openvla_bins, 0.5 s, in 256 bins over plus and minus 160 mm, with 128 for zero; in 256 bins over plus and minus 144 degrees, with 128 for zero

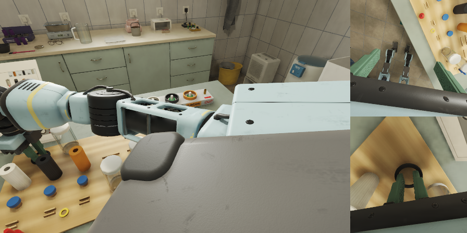R -449 127 569, 2 77 64, 6 -64 77, 18. L -299 103 164, 0 77 64, 34 -60 72, 110. Base. Head -70 40. Camera 501, 0 -77 -64

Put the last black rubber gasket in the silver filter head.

142 57 83 128 128 128 58 128 128 128 128 128 128 255 128 128 128 128 128
